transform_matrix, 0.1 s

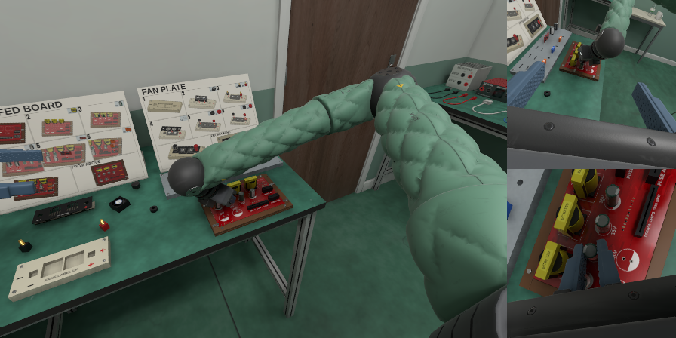R 655 -214 42, 31 -54 -78, -87 -49 0, 15. L 634 162 279, 6 -96 -27, -100 -7 4, 110. Base. Camera 140 -37 545, 72 -36 -59, -45 -90 1
right matrix: 0.387 -0.869 0.307 0.655 -0.681 -0.494 -0.541 -0.214 0.622 0.000 -0.783 0.042; gripper: 0.015
left matrix: 0.061 -0.997 0.056 0.634 -0.263 -0.070 -0.962 0.162 0.963 0.044 -0.267 0.279; gripper: 0.110
base: 0.000 0.000 0.000

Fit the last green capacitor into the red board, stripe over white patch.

right matrix: 0.387 -0.869 0.307 0.654 -0.681 -0.494 -0.541 -0.214 0.622 0.000 -0.783 0.037; gripper: 0.000
left matrix: 0.060 -0.997 0.056 0.634 -0.264 -0.070 -0.962 0.162 0.963 0.043 -0.267 0.279
